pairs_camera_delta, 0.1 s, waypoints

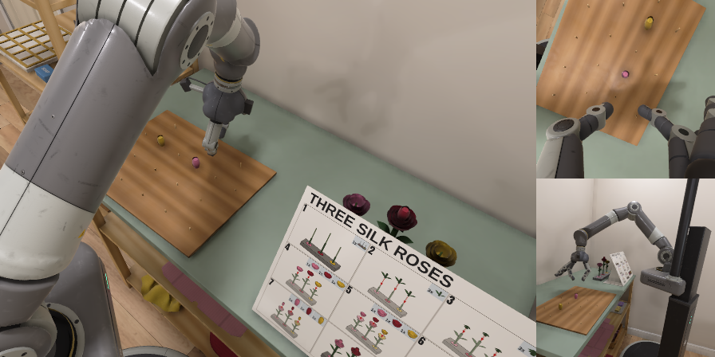R -128 -98 941, -23 60 77, 27 -72 64, 41, tips 0 -33 176, 30 124 157, 0 31 178, -30 125 157. Camera 764, 3 -67 -74

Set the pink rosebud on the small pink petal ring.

position x=-53 y=+7 z=+29 rotation rx=+0.5 ry=-0.2 rz=-0.1 thumb thumb_x=+0 thumb_y=+0 thumb_z=+0 index index_x=+0 index_y=+0 index_z=+0 middle middle_x=+0 middle_y=-1 middle_z=+0 ring ring_x=+0 ring_y=+0 ring_z=-1
